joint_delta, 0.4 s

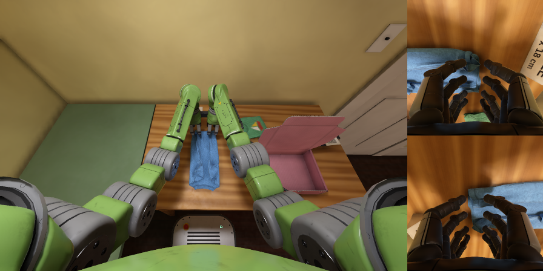R joints -15 19 47 30 145 117 -24, 596 -44 53, 0 7 -100, -100 0 0, 31, tips 18 -24 147, 18 24 146, -18 24 146, -18 -24 147. L joints -15 27 22 55 50 -128 -118, 596 39 54, 0 -7 -100, 100 0 0, 32, tips 18 24 147, 18 -24 147, -18 -24 147, -18 24 146. Torso joints 717. Base. Head 0 57. Camera 105 0 750, 54 0 -84, 0 -100 0

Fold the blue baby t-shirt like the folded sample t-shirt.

R498504467505519464520499t500500499i500500500m500500500r500500499 L501500474497472546469501t500500500i500500500m500500500r500500500 B500500500 E500500
